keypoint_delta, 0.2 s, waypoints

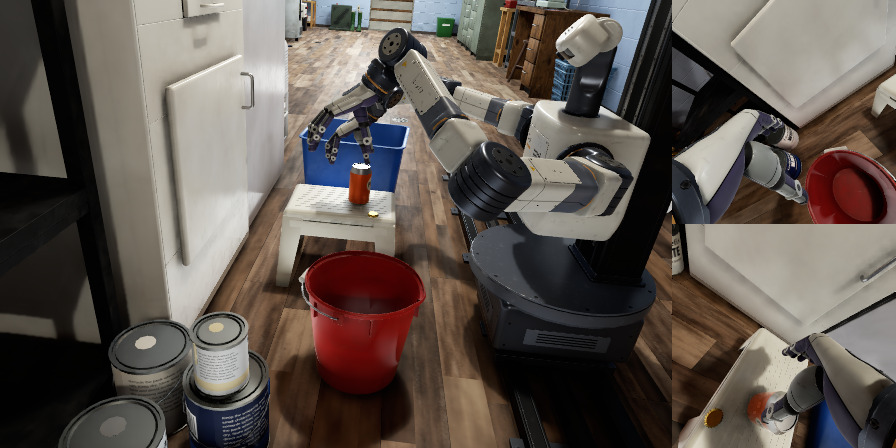R 63 467 1360, 7 100 -1, -99 7 13, 91, tips 15 -7 124, 21 96 127, 4 101 125, -12 102 122, -28 101 104. L 30 308 985, 0 100 0, 99 0 -11, 96, tips 15 12 123, 21 -106 124, 4 -106 125, -13 -107 122, -28 -104 102. Base. Camera 890, 2 45 89, 100 -5 0

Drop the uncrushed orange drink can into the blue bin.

R538528537494500502506500500t500504500i500503498m500496500r500496500l500497502 L500500500
